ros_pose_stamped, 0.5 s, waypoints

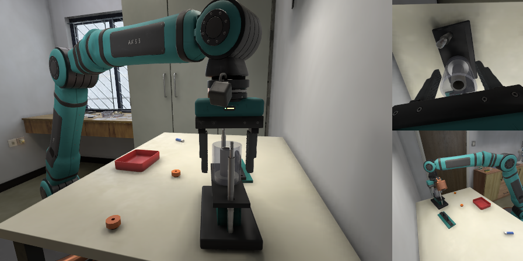R 884 -222 948, 0 0 -100, -95 -32 0, 70. Camera 961 -565 1090, -36 91 -22, 93 36 -2
pose: {position: {x: 0.8840, y: -0.2218, z: 0.9477}, orientation: {x: 0.814, y: -0.581, z: -0.001, w: 0.000}}
gripper: {position: 0.0703}

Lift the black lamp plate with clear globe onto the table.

pose: {position: {x: 0.8834, y: -0.2211, z: 0.9227}, orientation: {x: 0.812, y: -0.584, z: 0.001, w: -0.001}}
